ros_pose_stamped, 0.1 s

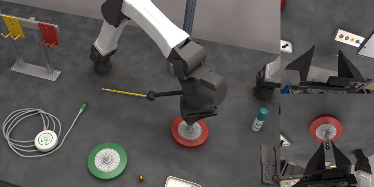R 282 54 76, -5 33 -94, -99 -12 1, 25. L 397 295 111, -3 -3 -100, 0 100 -3, 75. Camera 814 34 827, -62 -15 -77, -22 97 -2
right_pose: {position: {x: 0.2821, y: 0.0544, z: 0.0756}, orientation: {x: -0.736, y: 0.656, z: 0.131, w: 0.107}}
right_gripper: {position: 0.0247}
left_pose: {position: {x: 0.3966, y: 0.2946, z: 0.1113}, orientation: {x: 0.002, y: -1.000, z: 0.015, w: 0.014}}
left_gripper: {position: 0.0750}

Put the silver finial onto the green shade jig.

right_pose: {position: {x: 0.2786, y: 0.0550, z: 0.0774}, orientation: {x: -0.576, y: 0.800, z: 0.097, w: 0.135}}
left_pose: {position: {x: 0.3966, y: 0.2944, z: 0.1113}, orientation: {x: 0.001, y: -1.000, z: 0.015, w: 0.014}}
